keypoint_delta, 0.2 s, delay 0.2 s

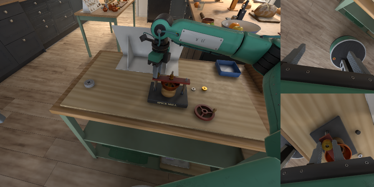R 80 374 490, 0 100 0, 54 0 84, 26. L -489 338 205, 0 100 0, 98 0 21, 110. Base. Camera 529, 0 72 69, 100 0 0

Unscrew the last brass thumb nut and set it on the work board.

R500499500531500520469500480 L500500499500500501500500501 B500500500
